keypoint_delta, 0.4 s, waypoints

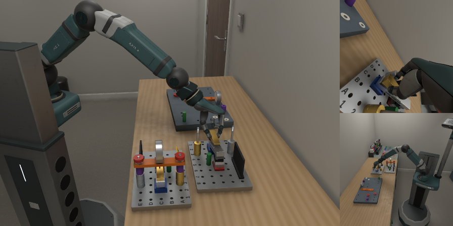R 145 506 797, 6 95 -30, 100 -5 5, 6, tips 16 32 124, 17 61 126, 7 45 63. Base. Camera 596, -1 46 89, 100 2 0

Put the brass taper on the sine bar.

R499508500508499498495499498t501514496i502485495m500500500
